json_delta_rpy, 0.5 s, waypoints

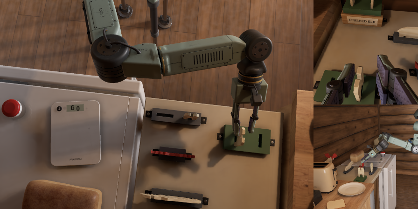R 565 557 177, 74 24 -63, 30 -95 -1, 31. Base. Camera 722 345 1084, -16 -5 -99, -28 96 -1

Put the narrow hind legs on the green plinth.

{"arm": {"position": {"x": 2.4, "y": -77.8, "z": -10.8}, "rotation": {"roll": 0.6, "pitch": -1.9, "yaw": 34.0}}, "base": {"forward": -0.2, "left": 0.0, "turn_left": 0.0}}
